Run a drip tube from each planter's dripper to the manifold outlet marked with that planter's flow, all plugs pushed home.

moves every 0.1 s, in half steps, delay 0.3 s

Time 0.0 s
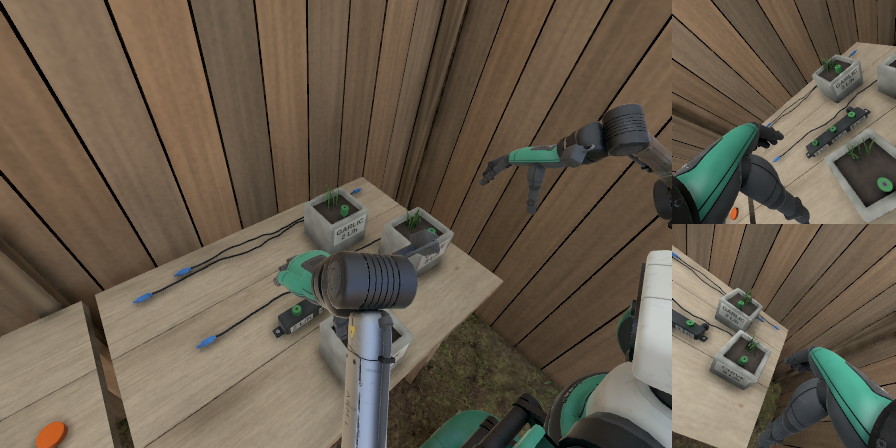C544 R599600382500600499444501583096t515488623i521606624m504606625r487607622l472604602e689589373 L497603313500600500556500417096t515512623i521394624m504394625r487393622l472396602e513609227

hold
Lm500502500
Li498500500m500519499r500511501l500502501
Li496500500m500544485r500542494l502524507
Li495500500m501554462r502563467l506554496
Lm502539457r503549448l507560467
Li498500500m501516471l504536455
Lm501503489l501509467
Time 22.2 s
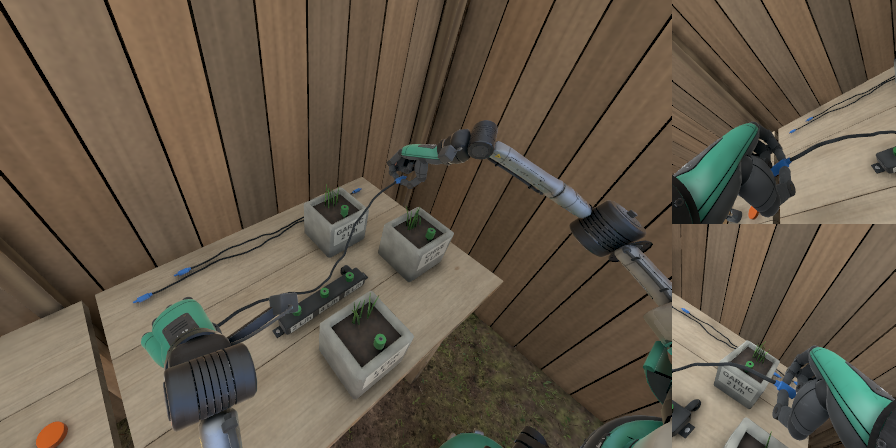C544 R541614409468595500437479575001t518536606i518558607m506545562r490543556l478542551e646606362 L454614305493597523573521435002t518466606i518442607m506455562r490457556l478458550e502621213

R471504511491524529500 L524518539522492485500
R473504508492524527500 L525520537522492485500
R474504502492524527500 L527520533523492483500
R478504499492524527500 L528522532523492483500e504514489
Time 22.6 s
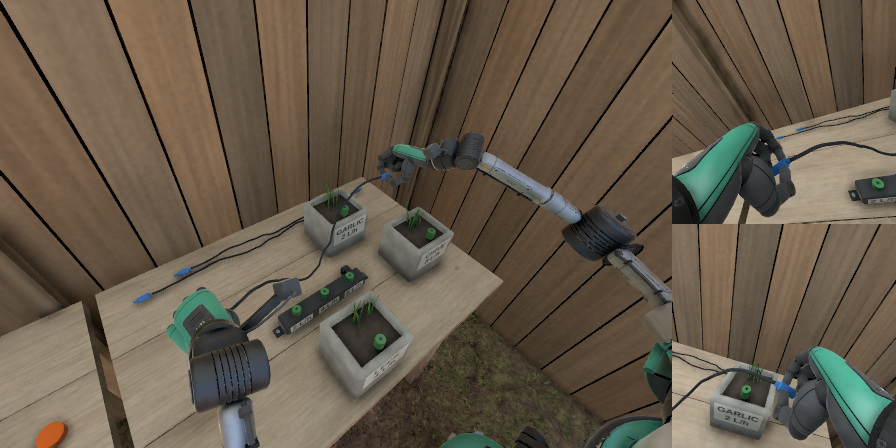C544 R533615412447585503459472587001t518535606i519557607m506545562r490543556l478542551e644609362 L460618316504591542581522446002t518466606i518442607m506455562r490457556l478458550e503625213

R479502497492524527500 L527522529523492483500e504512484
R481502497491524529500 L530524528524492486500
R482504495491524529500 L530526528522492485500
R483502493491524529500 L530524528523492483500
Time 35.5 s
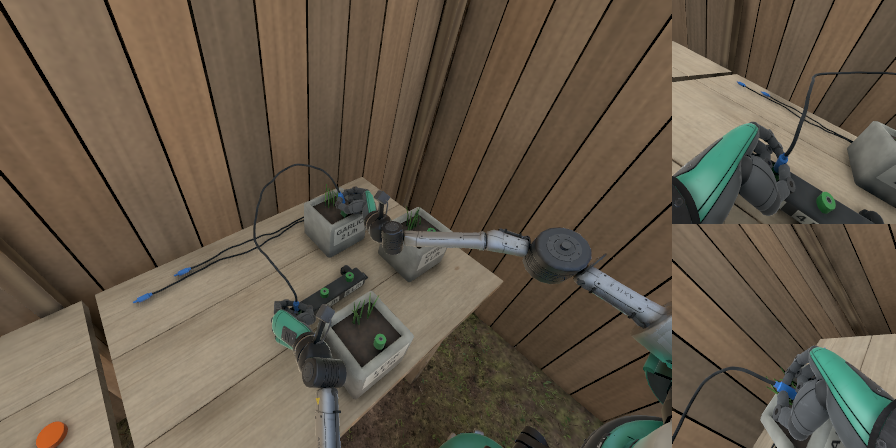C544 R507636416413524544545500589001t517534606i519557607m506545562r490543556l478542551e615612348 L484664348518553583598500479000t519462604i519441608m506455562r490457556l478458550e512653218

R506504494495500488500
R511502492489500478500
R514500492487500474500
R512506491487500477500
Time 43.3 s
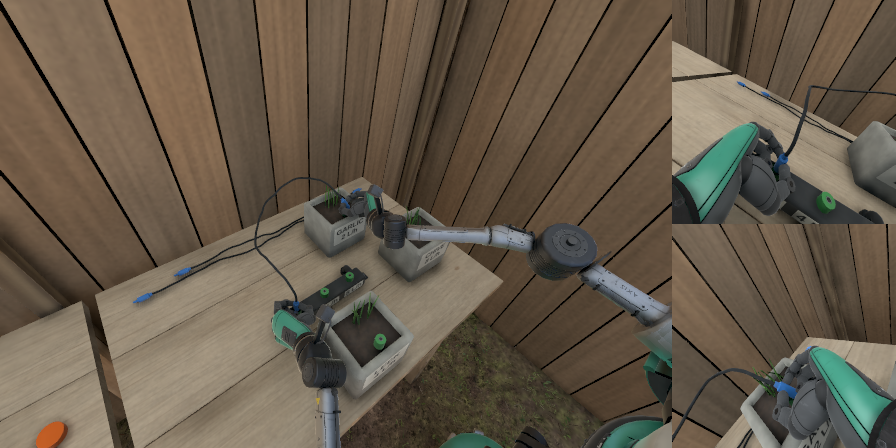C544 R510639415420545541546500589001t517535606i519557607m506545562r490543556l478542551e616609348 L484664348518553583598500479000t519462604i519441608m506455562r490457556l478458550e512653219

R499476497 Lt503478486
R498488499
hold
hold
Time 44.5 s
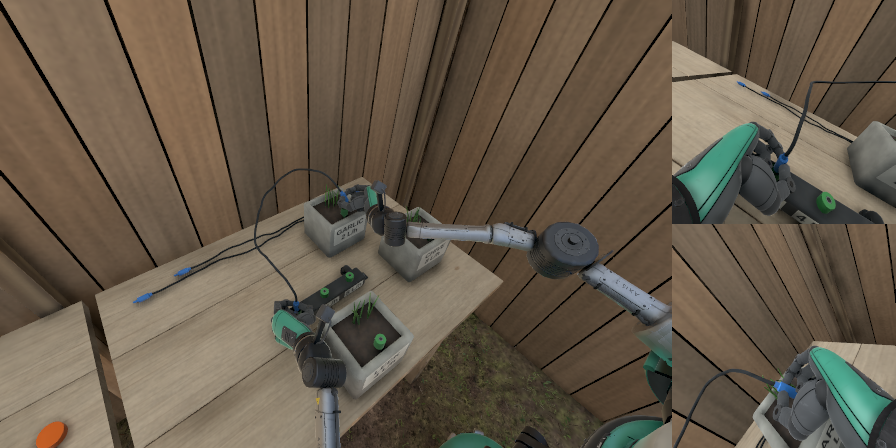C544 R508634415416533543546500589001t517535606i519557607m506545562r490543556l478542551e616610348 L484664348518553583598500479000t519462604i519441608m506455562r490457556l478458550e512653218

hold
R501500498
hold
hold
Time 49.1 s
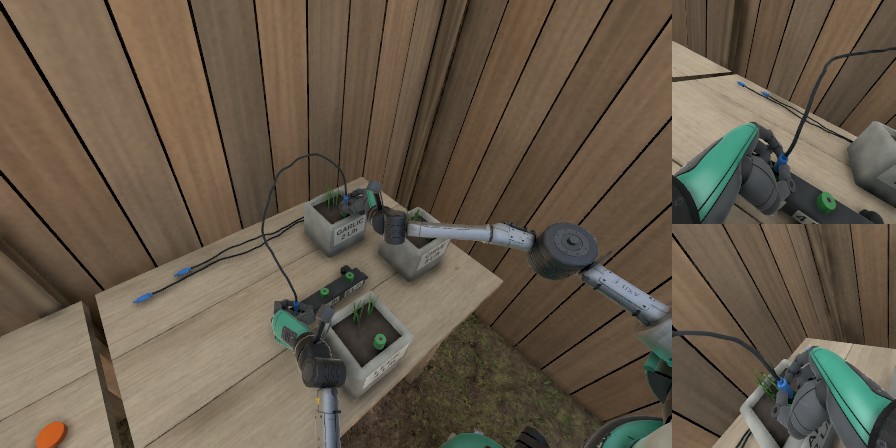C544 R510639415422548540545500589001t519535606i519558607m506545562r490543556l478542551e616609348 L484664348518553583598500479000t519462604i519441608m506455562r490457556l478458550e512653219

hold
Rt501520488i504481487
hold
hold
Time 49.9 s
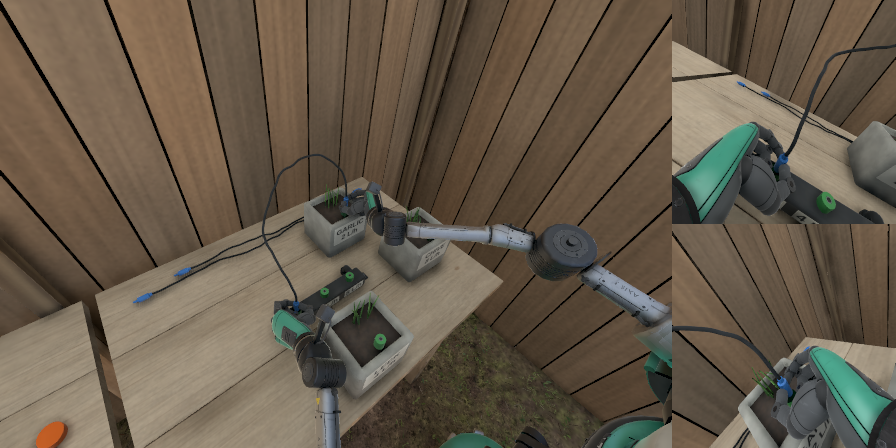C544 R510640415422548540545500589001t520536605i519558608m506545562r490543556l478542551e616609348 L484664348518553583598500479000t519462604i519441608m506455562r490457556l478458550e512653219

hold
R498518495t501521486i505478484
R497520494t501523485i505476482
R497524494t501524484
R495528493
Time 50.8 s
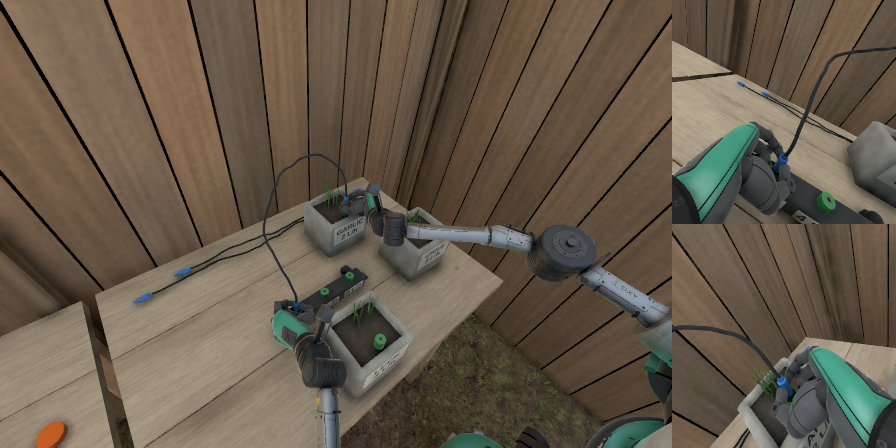C544 R510640415422547540546499589000t522537604i519558608m506545562r490543556l478542551e615610347 L484664348518553583598500479000t519462604i519441608m506455562r490457556l478458550e512653219

R497522494
R497512494
R497510494
hold
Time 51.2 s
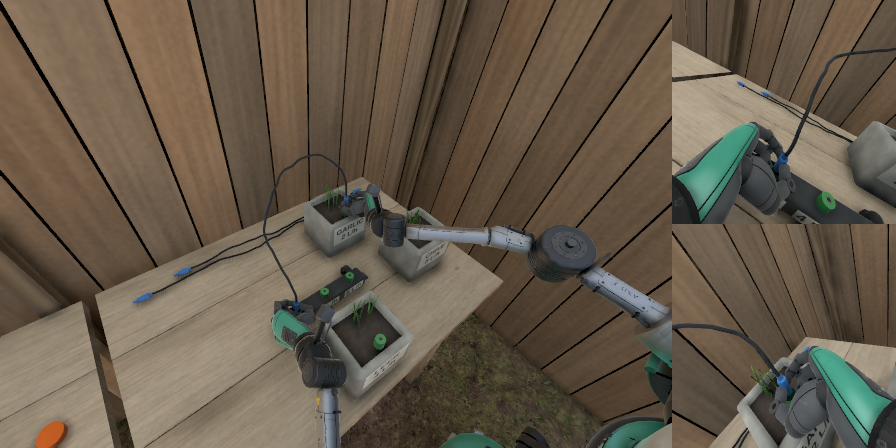C544 R510641415422548540546500589000t523537604i519559608m506545562r490543556l478542551e615610347 L484664348518553583598500479000t519462604i519441608m506455562r490457556l478458550e512653219

hold
R497508496
R498504499t499517489i504480486
R498502499t499506497i501492497
R500502500t501500500i500500501
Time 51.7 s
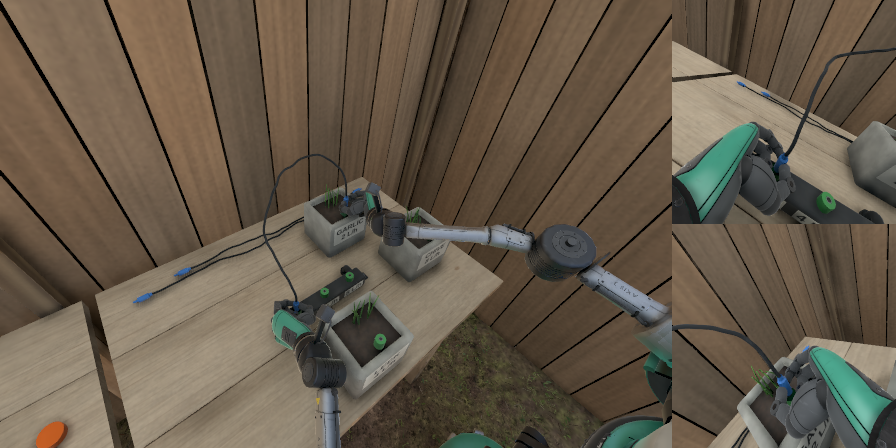C544 R510640415422548540546500589000t522537604i518559608m506545562r490543556l478542551e616610348 L484664348518553583598500479000t519462604i519441608m506455562r490457556l478458550e512653218

R498500499t501499500i500501500
R498498499501500503500t500499500i500501500
R500490500504500509500t500498499i500502499
R502482501507500516500
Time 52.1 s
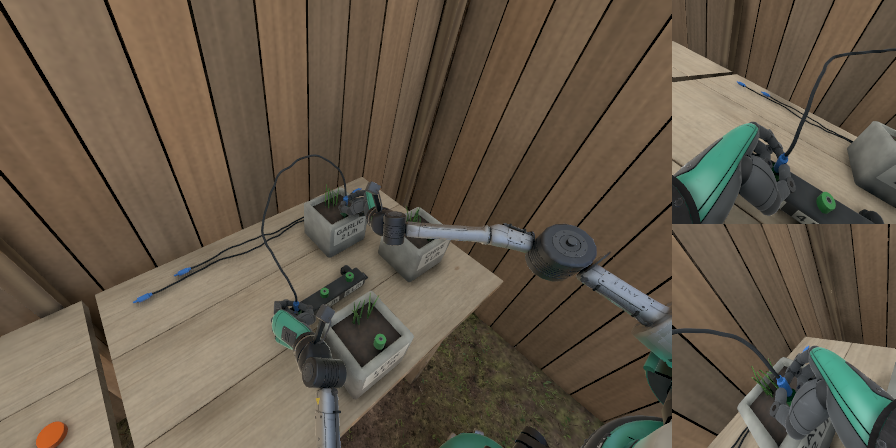C544 R510640415422549540545500589002t522535605i518560609m506545562r490543556l478542551e616609348 L484664348518553583598500479000t519462604i519441608m506455562r490457556l478458550e512653218

R502478501508500518500t500499500i500501499
R500482500509500516500
R500488500506500510500i500501500m500499502r500499501l500499501
Rt498499501m500499506r500497503
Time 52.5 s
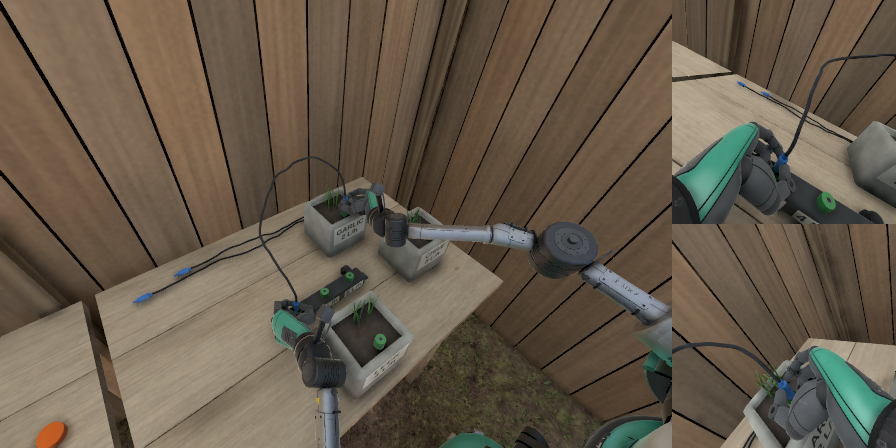C544 R510636415417537542545500589005t522533605i518562608m506545562r490543556l478542551e618609349 L484664348518553583598500479000t519462604i519441608m506455562r490457556l478458550e512653218

Rt497499501r500498506l501498505
Rt497499501m500500506
Rt498499501i500499500m500500506r500500503
Rt498499501r500500502l500500502
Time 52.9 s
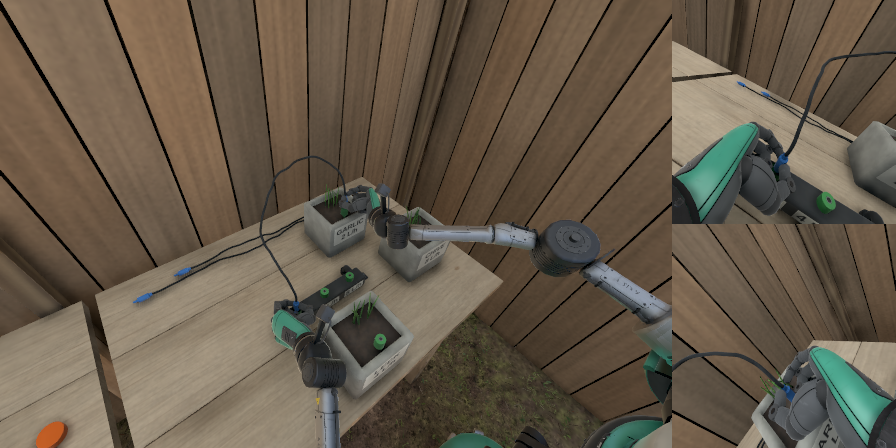C544 R510635415416534543546500589006t520532606i518563608m506544568r490540561l479540554e618609350 L484664348518553583598500479000t519462604i519441608m506455562r490457556l478458550e512653218

Rm500500503r500500502
R499500502t499500500r500500502l500500502
Rt500503500i500497500r500500503l500500503
R499500502t500505500i500495500
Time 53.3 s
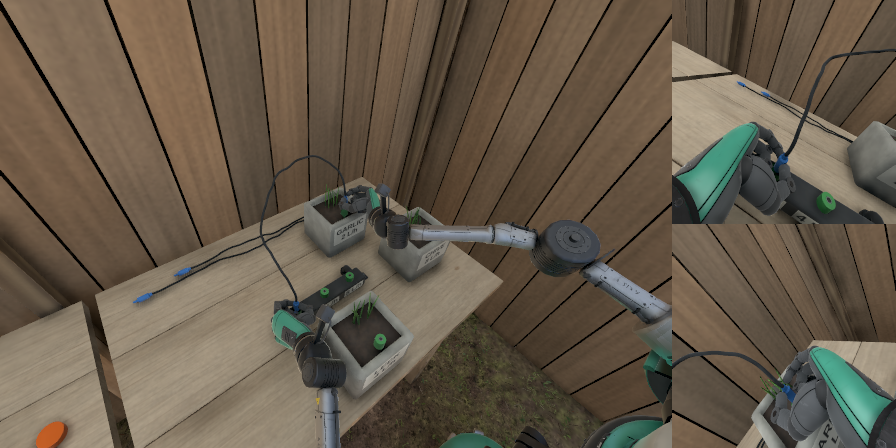C544 R510635415416534543545500589007t518531607i518562608m506544573r490540563l478539557e618609350 L484664348518553583598500479000t519462604i519441608m506455562r490457556l478458550e512653218

Ri500495500
Rt500499500i501495500
Rt500497500i501494500
Rt500500498i500498498
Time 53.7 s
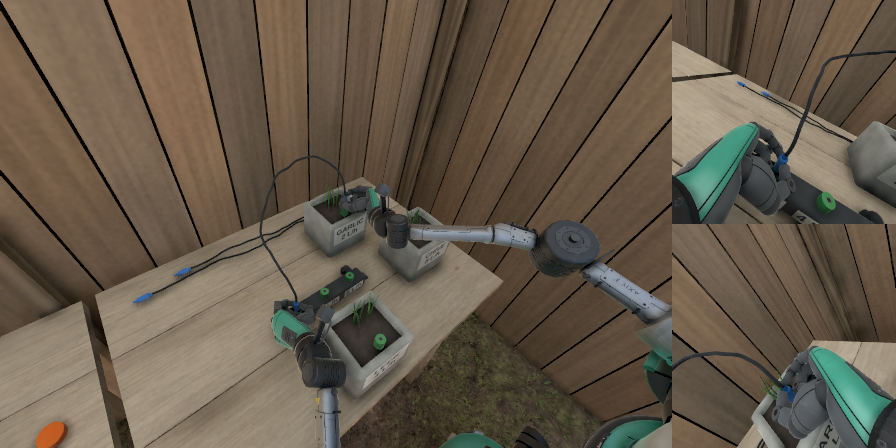C544 R510635415416534543545500589001t518535607i518558608m506544574r490540566l478539560e618609350 L484664348518553583598500479000t519462604i519441608m506455562r490457556l478458550e512653218

Rt501507496i501496496m500500498r500500497l501500498
Rt501509496i501495496m500500497
Ri501494497m500500497r500500497l501500497
Ri501493497m500500497r500500497
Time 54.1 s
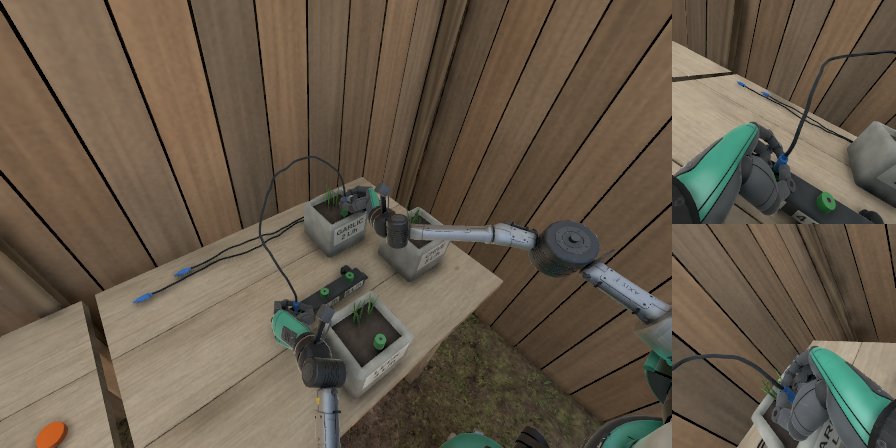C544 R510635416416534543545500589001t518534605i519555607m506544573r490540566l479539559e618609350 L484664348518553583598500479000t519462604i519441608m506455562r490457556l478458550e512653218

Rt500507497i501492496m500500497r500500497l501500498
R500504500t500508497m500500497r500500497l500500498
R498508499t501509496i502492495m500500497r500500497l500500498
R498512499t501511495i502490494m500500497l500500498
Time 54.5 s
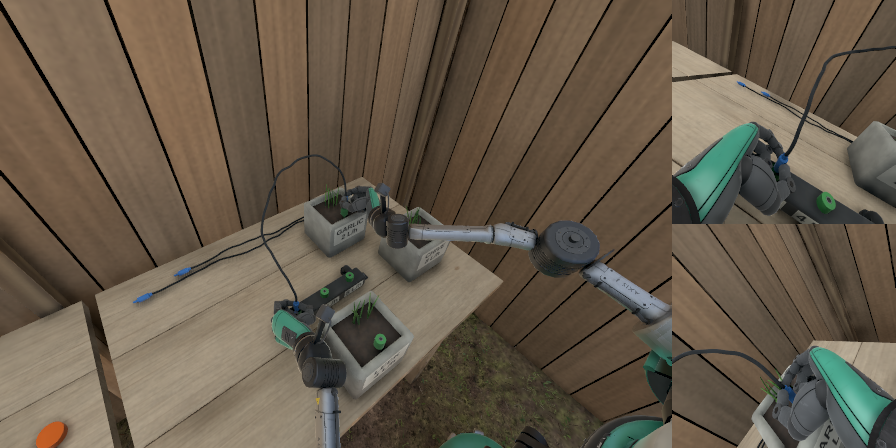C544 R510635416416534543545500589000t518535605i519554607m506544569r490540562l479539556e618609350 L484664348518553583598500479000t519462604i519441608m506455562r490457556l478458550e512653218

R496516500t501512494i502488493m500500497r500501497l500501498
R497518501t500513493i501487492m500500497l500501498
R497522501t500514492i501486491m500501498
Rt500515492i502485490r499501499l500501499
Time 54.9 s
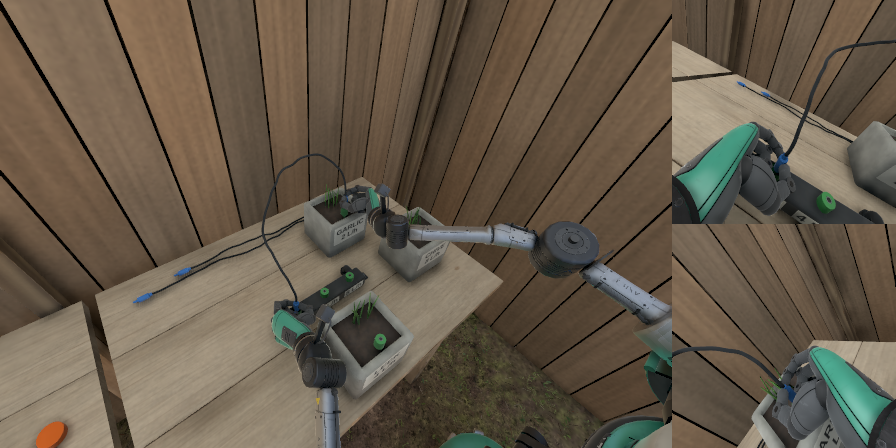C544 R509635416416534543545500589000t519537605i521554607m506544565r490540558l479540553e618609349 L484664348518553583598500479000t519462604i519441608m506455562r490457556l478458550e512653219

Rm500501499l500501499
R498520499r500502499l500501499
hold
hold
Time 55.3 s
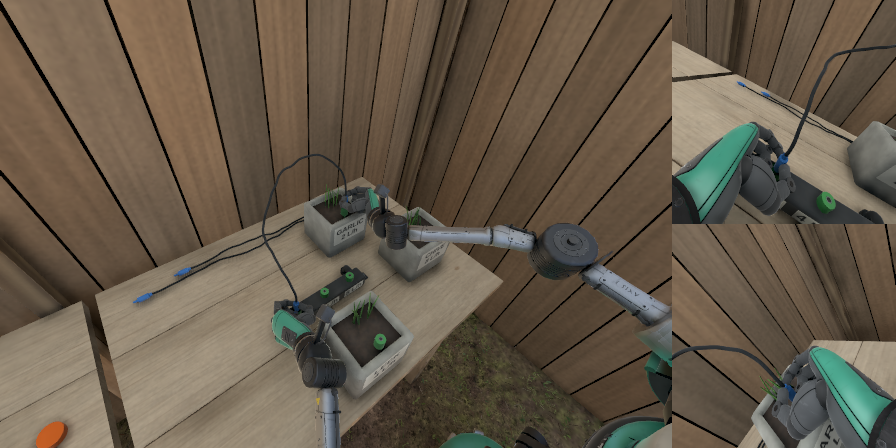C544 R510636416416534543546500589000t520537604i519554607m506545563r490541557l478541552e617610349 L484664348518553583598500479000t519462604i519441608m506455562r490457556l478458550e512653219

hold
hold
hold
hold
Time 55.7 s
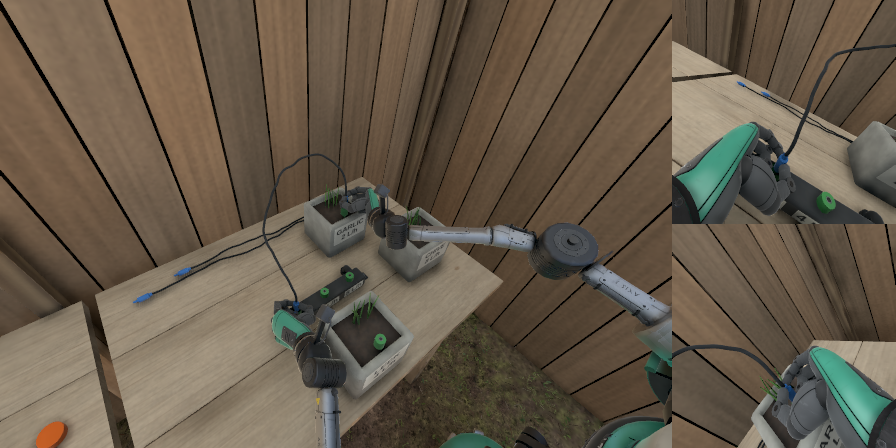C544 R510636416416534543546500589000t520537604i519554607m506545563r490543556l478542551e617610349 L484664348518553583598500479000t519462604i519441608m506455562r490457556l478458550e512653219

hold
R496522498
R496524495
R496530495
R496534495
R496538495
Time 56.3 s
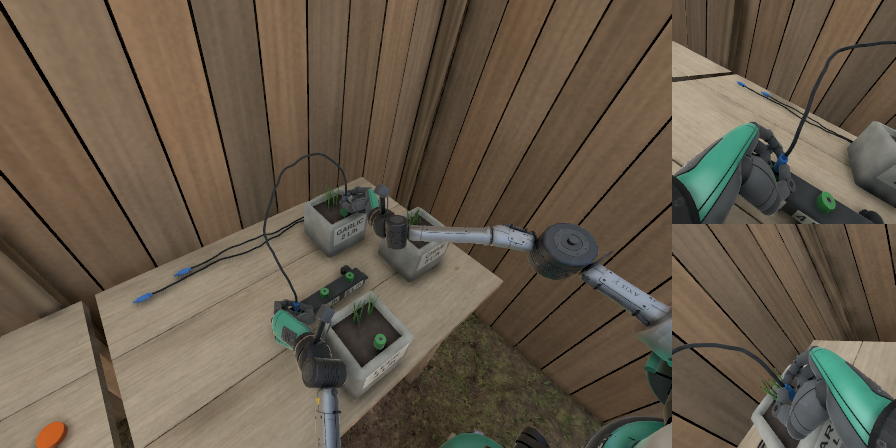C544 R510636416416534543546500589000t520537604i519554607m506545563r490543556l478542551e617610349 L484664348518553583598500479000t519462604i519441608m506455562r490457556l478458550e512653219

R496542495
hold
R495532497
R496520498
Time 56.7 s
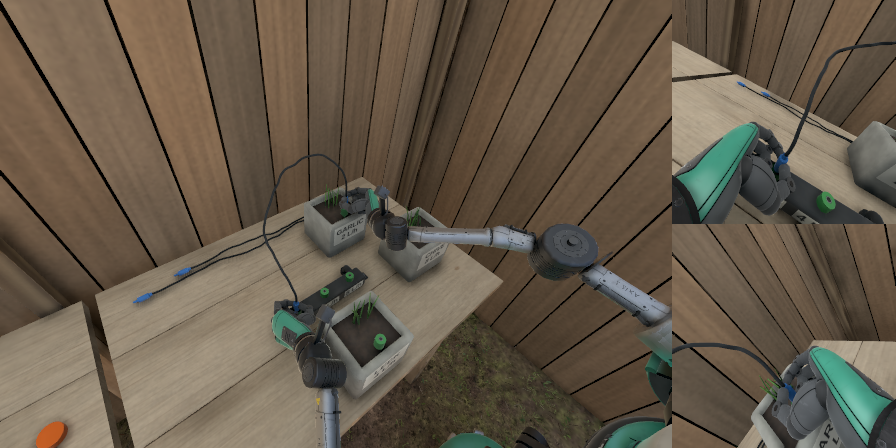C544 R510636415416533543546499589000t520537604i519554607m506545563r490543556l478542551e617611349 L484664347518553583598500479000t519462604i519441608m506455562r490457556l478458550e512653219

R496508498
R496506498
hold
hold
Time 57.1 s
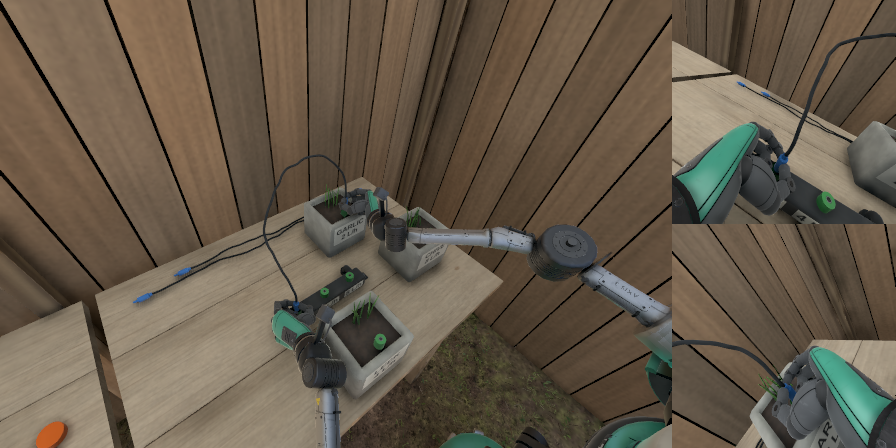C544 R509637415416534543546500589000t519537604i519554607m506545563r490543556l478542551e617610349 L484664347518553583598500479000t519462604i519441608m506455562r490457556l478458550e512653219

hold
hold
hold
hold
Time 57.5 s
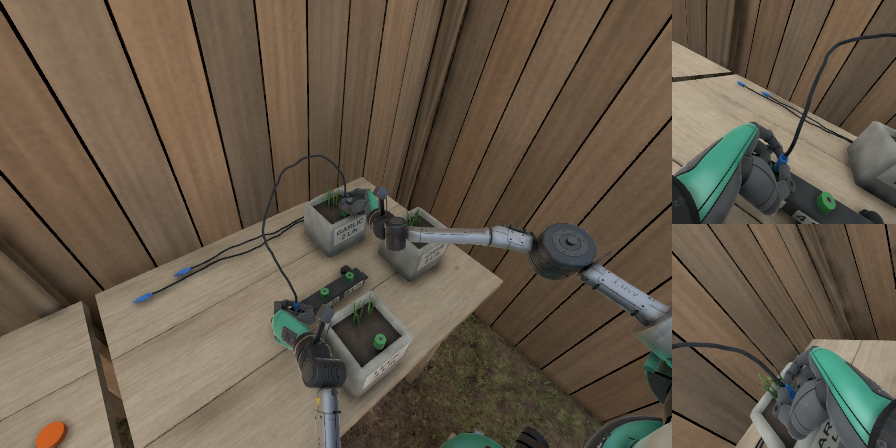C544 R509637415416534543546500589000t519537604i519554607m506545563r490543556l478542551e617610349 L484664347518553583598500479000t519462604i519441608m506455562r490457556l478458550e512653218

hold
hold
hold
R498506499 L499504497
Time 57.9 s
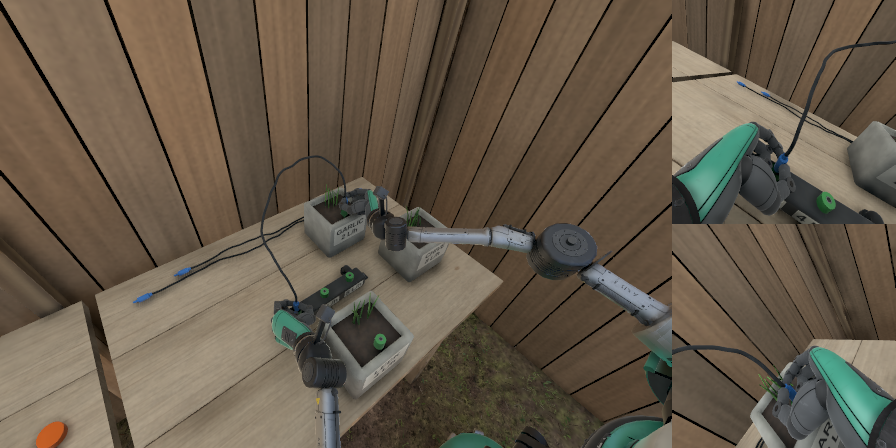C544 R509637415416534543546500589000t519537604i519554607m506545563r490543556l478542551e617610349 L484664347518553583598500479000t519462604i519441608m506455562r490457556l478458550e512653218

R498504499i503485491r499501500 L501500498t503483490i504520487
R498502499t500509496i502491494m500500502r499499502l500499501 Lt501494497i501508496
R498500499t499498502i500504499m500498506r500499503l501499503 L501498498t500501500i500501500
Rt498490503i498512500m500497509r500498508l501498507 Lt500501500i500499500
R503500499t499488504i498513501m500499505r500499505l500499504 L501498498t500501500i500499500
R517494494t499490502m500501506 L497496480t500502499i500499499
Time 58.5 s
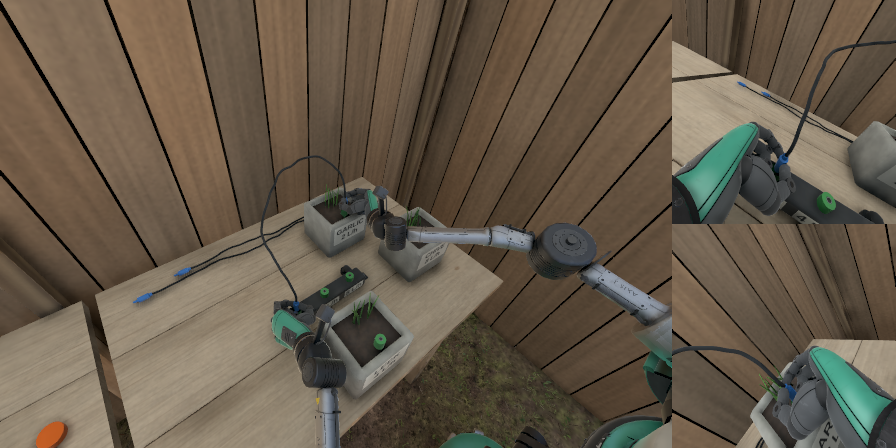C544 R509636415416534543545500589000t518536605i519557607m506544567r490542559l479540553e617610349 L484663347518553583598500479002t519464605i518440609m506455562r490457556l478458550e512653218

R534484484t500497499i500503500m500501504r500500502l500500502 L494494460t500505500i500495499m500501502r500501501l500501501
R539472478e542462523 L495486447t499508501i499493499m500501506r500501502l500501503
R539460478r500500502e541462520 L496480441t499506502i499495500m500500507r500502506l501503504
R538446480500498496500r500500502l501500501e548458517 L495470435497502501500m500500506r500501504l501502505
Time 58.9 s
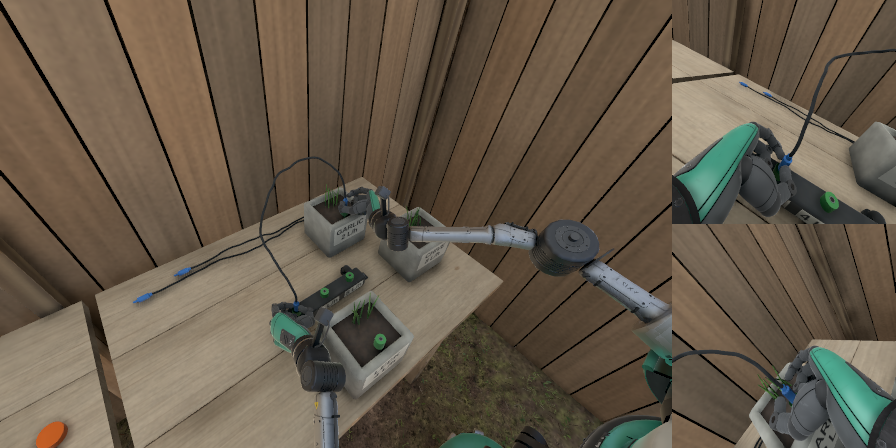C544 R513635414416534543545500589015t517525607i517568608m506544574r490541563l478540557e622607352 L483663343518553583598500479006t519467604i518437608m506455563r490457556l478458551e511652214

R541440484500496491500 L494456437494504503500t499501501m500500505
R541440493501490487500 L489432450489508508500t499501500m500501504r500502503
R538452501500484479500 L482418467483510511500r500502503l500500502
R534462509501480473500 L473406483479512513500m500500502r500501503
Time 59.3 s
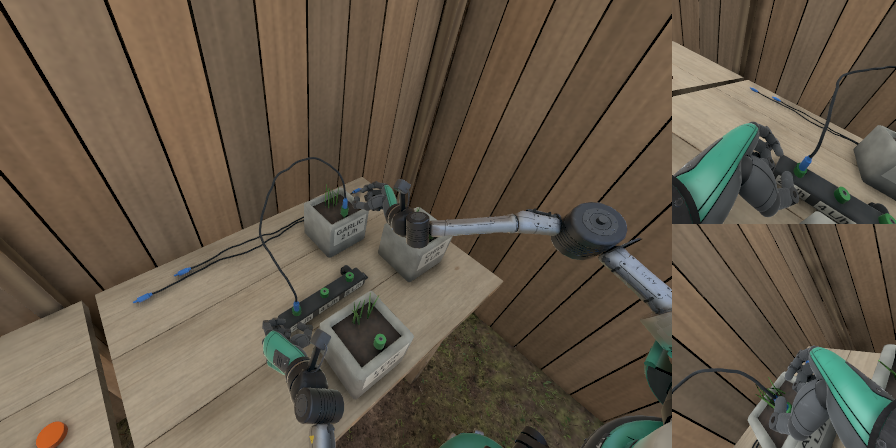C544 R522623409417538541544498590015t518526606i518568607m506544574r490541566l479539559e632598356 L481655328518556581597501477014t518473606i517432608m506456572r490459561l479461556e510642201

R532468513502478471500 L471404491476512514500l500500502
R532470513502478471500 L472404494476512514500r500499501
R533468511502478471500 L473406492476512514500r500499501l501500502
R533470511501478469500 L473412492475512516500r500499501
